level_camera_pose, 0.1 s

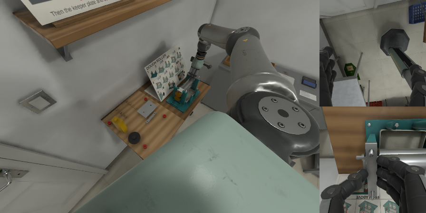R 266 602 694, 0 100 2, -59 1 -81, 13, tips 0 -17 145, 23 15 146, 0 13 147, -23 12 147. L -521 189 -151, 2 100 1, 81 -2 59, 126, tips 0 76 145, 23 -74 147, 0 -74 147, -23 -74 147. Base. Head -36 56. Camera 766, 0 83 55, 100 0 0
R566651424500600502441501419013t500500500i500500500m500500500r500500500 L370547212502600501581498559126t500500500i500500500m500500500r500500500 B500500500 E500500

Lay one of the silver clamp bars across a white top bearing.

R567651423500600502441501419000t500514495i500495498m500489496r500492497 L370547212501600501581498559126 E501500
